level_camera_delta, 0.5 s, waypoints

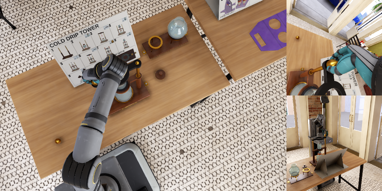R -191 834 262, 1 100 0, -98 1 22, 18, tips 13 24 104, 19 54 105, 3 55 105. Base. Camera 1210, 0 97 24, 100 0 0

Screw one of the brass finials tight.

R498499501501621501485t503526489i498482493m501490496 B500500500
